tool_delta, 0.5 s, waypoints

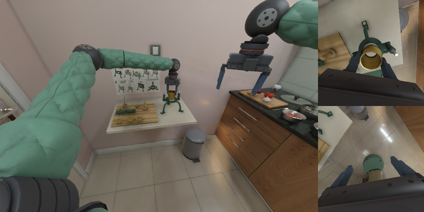R 298 171 383, 0 100 0, 91 0 -41, 110. L 101 379 770, 0 100 0, 93 0 -37, 55. Camera 534, 0 55 83, 100 0 0

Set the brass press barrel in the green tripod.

R500500500500500500500 L500500520500500500490
